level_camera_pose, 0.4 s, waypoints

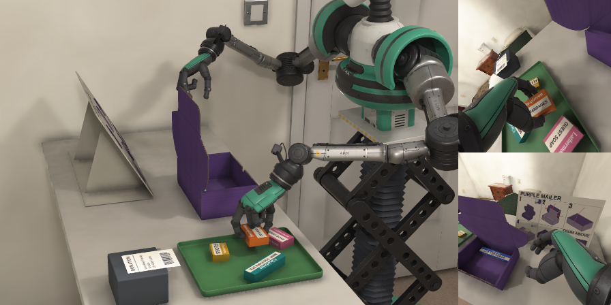R -84 673 2105, 18 81 -55, -95 -1 -32, 36, tips 15 22 124, 23 73 125, 6 72 125, -10 40 66, -21 39 60. L 73 845 1578, 0 100 0, 95 0 32, 45, tips 15 -18 124, 24 -78 125, 7 -78 125, -10 -40 59, -21 -40 54. Base. Camera 900, 1 38 93, 100 -2 0
R479668776518581445405499468036t500500500i500500500m500500500r500500500l500500500 L518711644500600500595500532045t500500500i500500500m500500500r500500500l500500500 B500500500

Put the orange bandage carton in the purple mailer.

R479669776518582445405499468035t500499500r500499500l501500500 L514699663499600500595501532031t501487498i499506499m500507499r500499497l500500499
